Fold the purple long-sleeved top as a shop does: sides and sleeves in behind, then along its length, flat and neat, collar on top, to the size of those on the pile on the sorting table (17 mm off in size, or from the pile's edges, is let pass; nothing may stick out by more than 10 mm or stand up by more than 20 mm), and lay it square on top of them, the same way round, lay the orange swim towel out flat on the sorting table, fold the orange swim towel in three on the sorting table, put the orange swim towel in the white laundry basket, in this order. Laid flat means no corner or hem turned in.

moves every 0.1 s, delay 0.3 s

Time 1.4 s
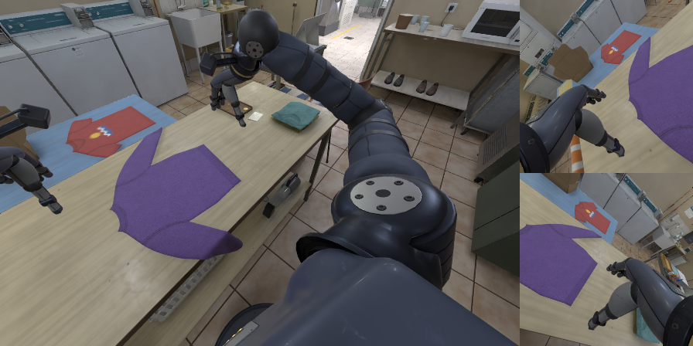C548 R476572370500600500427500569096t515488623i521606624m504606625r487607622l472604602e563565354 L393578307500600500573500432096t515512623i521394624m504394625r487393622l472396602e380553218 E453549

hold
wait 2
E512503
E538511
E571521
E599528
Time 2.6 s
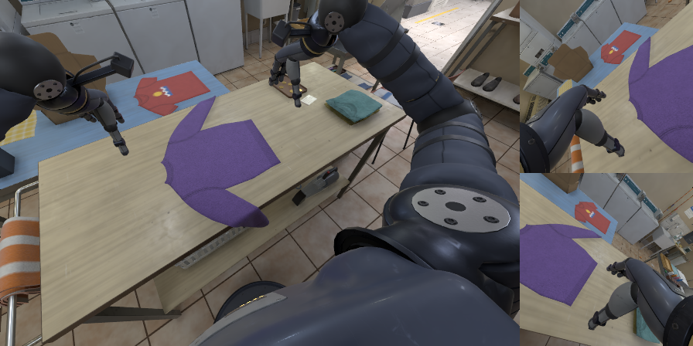C554 R519571372500600500451500587096t515488623i521606624m504606625r487607622l472604602e597563331 L421576338500600500549500413096t515512623i521394624m504394625r487393622l472396602e381551257 E471554

hold
hold
hold
hold
hold
hold
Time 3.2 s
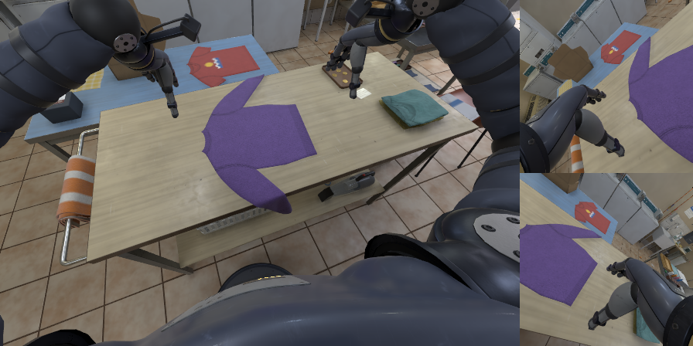C558 R552570365500600500475500597096t515488623i521606624m504606625r487607622l472604602e618562305 L449575356500600500525500403096t515512623i521394624m504394625r487393622l472396602e391550288 E485558

R499503499498501501500
R498507497496502503500
R496511495493503505500
R495514492491505506500
R493518490488507508500e503501496
R492522487485509509500e504501495
R492525485482511510500e503503495
R491526482479513511500e504503494
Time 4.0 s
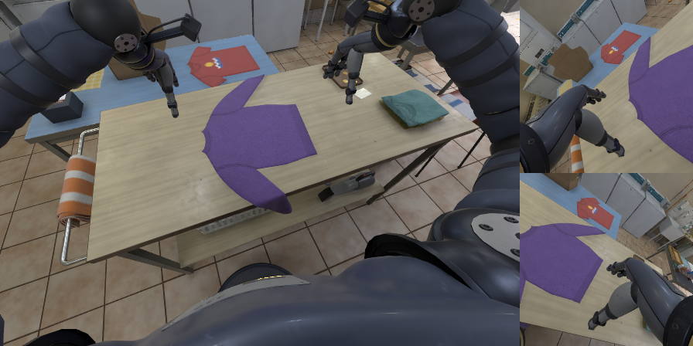C558 R551574362493599491479508598096t515488623i521606624m504606625r487607622l472604602e618564305 L449575356500600500525500403096t515512623i521394624m504394625r487393622l472396602e391550288 E485558

R490527480476516512500
R490528477473518512500
R490528475470521511500
R491527474467524510500e505503491
R491526473464526509500e506502490
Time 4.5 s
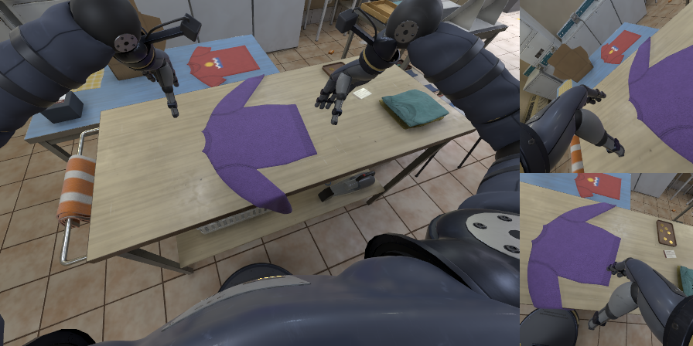C558 R545587353469587462496539592096t515488623i521606624m504606625r487607622l472604602e620565302 L449575356500600500525500403096t515512623i521394624m504394625r487393622l472396602e391550288 E485558

R492524473462528507500e506502490
R493522473459530504500
R495520474456532501500
R496519476453533498500
R498519477451533496500
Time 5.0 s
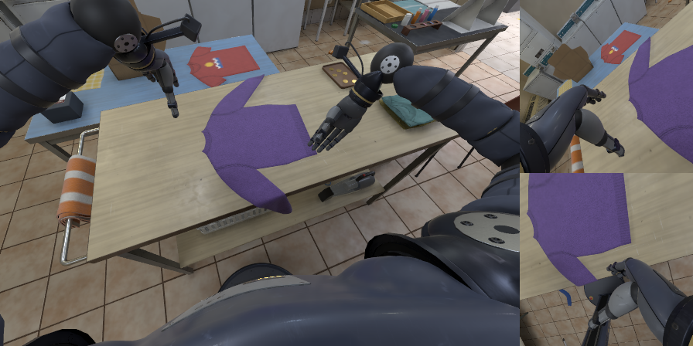C558 R538600338433546442518586548096t515488623i521606624m504606625r487607622l472604602e623567297 L449575356500600500525500403096t515512623i521394624m504394625r487393622l472396602e391550288 E485558

R501518480449533494500
R503518482446532491500
R505518483444531489500
R507518485443530488500
R510518487442528487500
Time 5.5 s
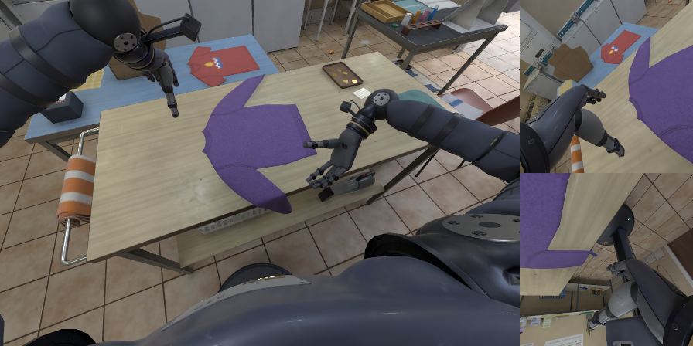C558 R536608326404508471522585452096t515488623i521606624m504606625r487607622l472604602e626568291 L449575356500600500525500403096t515512623i521394624m504394625r487393622l472396602e391550288 E485558

R512519488441527487500
R514519489440525488500
R515519490440524489500
R517519491441523490500
R520518492442521491500
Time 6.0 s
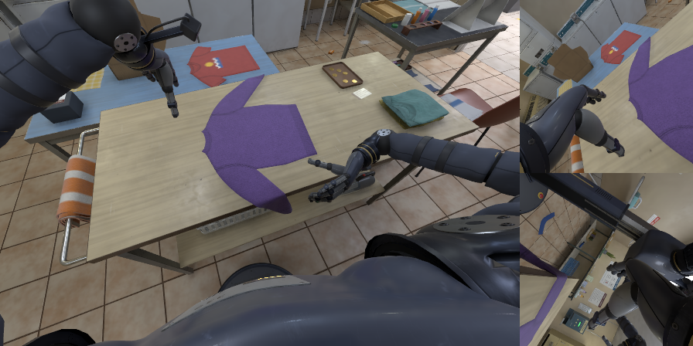C558 R540619320404524513486494401096t515488623i521606624m504606625r487607622l472604602e629567285 L449575356500600500525500403096t515512623i521394624m504394625r487393622l472396602e391550288 E485558

R521518493443520493500
R522518494445520495500
R524518495448520497500
R525517496451520498500
R526516497454519499500
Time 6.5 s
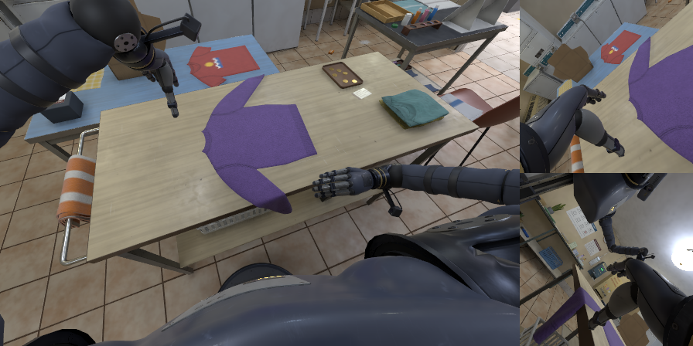C558 R550630316416554506447421470096t515488623i521606624m504606625r487607622l472604602e631565280 L449575356500600500525500403096t515512623i521394624m504394625r487393622l472396602e391550288 E485558

R526516498457519500500
R526515498461518502500
R526515498465518502500
R525514498468517502500
R524512498472515502500
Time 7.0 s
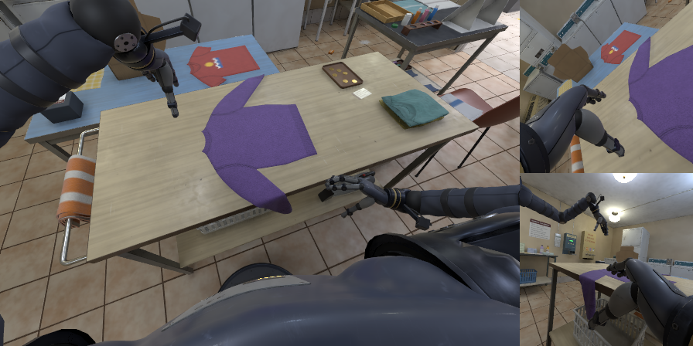C558 R563639313416552486451436559096t515488623i521606624m504606625r487607622l472604602e633562278 L449575356500600500525500403096t515512623i521394624m504394625r487393622l472396602e391550288 E485558

R522511497477514503500
R519509498481512503500
R516508498484510502500
R513506499488508501500
R510504499491506501500
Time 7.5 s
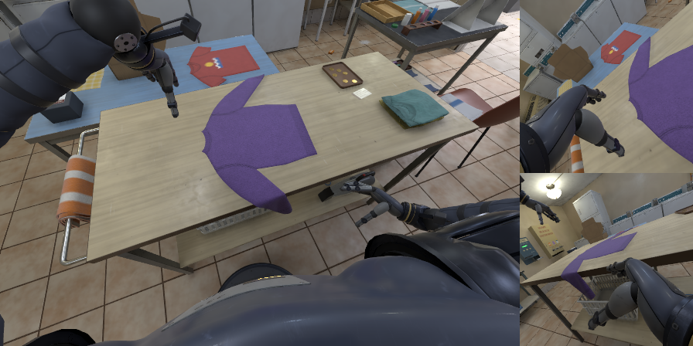C558 R576645312409539487477479595096t515488623i521606624m504606625r487607622l472604602e633560276 L449575356500600500525500403096t515512623i521394624m504394625r487393622l472396602e391550288 E485558

R506503499495504500500
R502501499498502500500
R500500499
hold
hold
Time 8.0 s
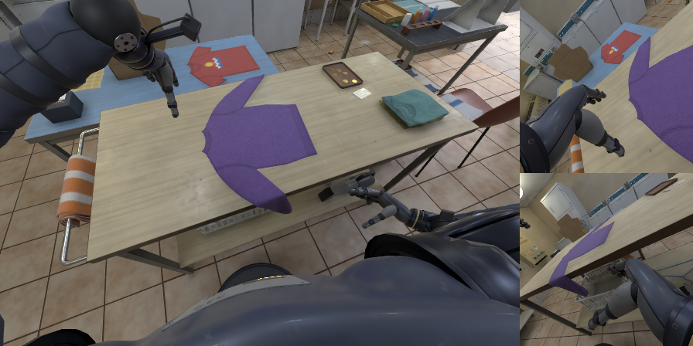C558 R583648312406534492491500600096t515488623i521606624m504606625r487607622l472604602e634559276 L449575356500600500525500403096t515512623i521394624m504394625r487393622l472396602e391550288 E485558

R494508500500500502500t500501501i500499501m500498500r500498500l500499501
R488517500500501504500t500510501i500490501m500490500r500490500l500493504
R480525500499501506500t500512501i500487501m500488500r500488500l500492504e495536490
R476529502499502508500t500514501i500487500m500488500r500488500l501492504e491543490
R473529502499502509500t500506500i500495500m500495500r500495500l501492503
R470525505500502508500t500505500i500496500m500495500r500495500
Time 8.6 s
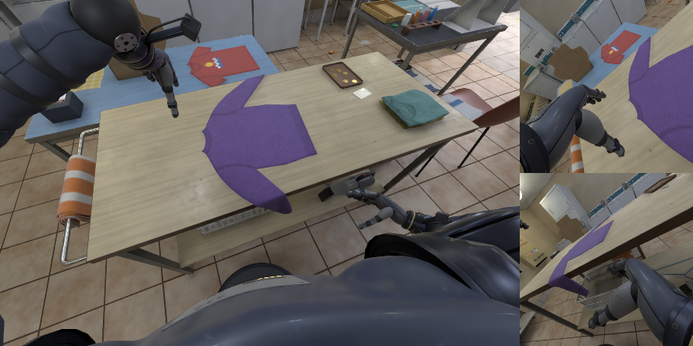C558 R581652311405531493492500600096t515491624i521602625m504603625r488603622l472602603e633564275 L449575356500600500525500403096t515512623i521394624m504394625r487393622l472396602e391550288 E485558

R469522506500501505500t500503500m500499500r500496500
R468519508500501502500t500512500i500493500m500497500
R467516510t500504500i500498500m500499500
R467514511t500498500i500501500m500497500
R473510511m500498500
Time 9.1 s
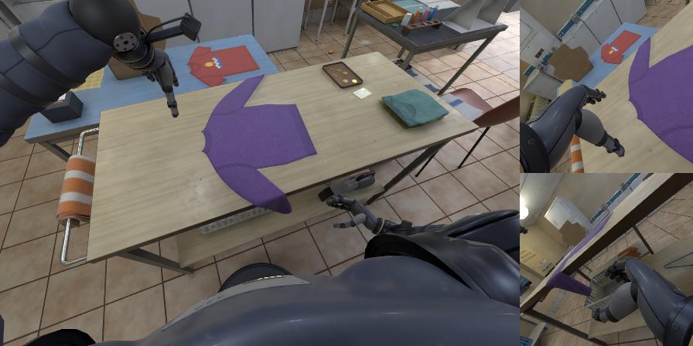C558 R566665313402518495495500600070t515504624i521589625m504591625r488590622l473591608e626585271 L449575356500600500525500403096t515512623i521394624m504394625r487393622l472396602e391550288 E485558

R480506508
R490502504t500499500
R497500501
hold
hold
